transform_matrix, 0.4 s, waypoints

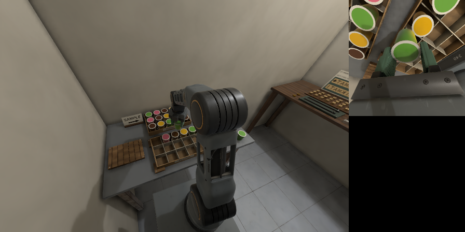R 472 -29 137, 0 -1 -100, -69 -73 1, 50. Camera 18 141 662, 68 -22 -70, -31 -95 0
matrix: 0.726 -0.687 -0.001 0.472 -0.687 -0.726 -0.007 -0.029 0.005 0.006 -1.000 0.137; gripper: 0.050

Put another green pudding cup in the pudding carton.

matrix: 0.727 -0.687 -0.001 0.444 -0.687 -0.727 -0.002 0.110 0.001 0.003 -1.000 0.122; gripper: 0.048
